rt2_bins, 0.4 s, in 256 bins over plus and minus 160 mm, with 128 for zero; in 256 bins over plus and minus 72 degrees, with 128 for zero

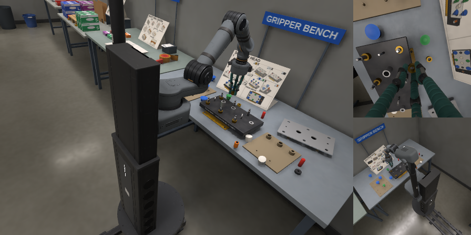R 627 48 121, 3 1 -100, 86 51 3, 24. Base. Camera -408 -629 748, 53 61 -59, 79 -60 8

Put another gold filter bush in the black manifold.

0 106 90 141 127 130 128 219 128 128 128
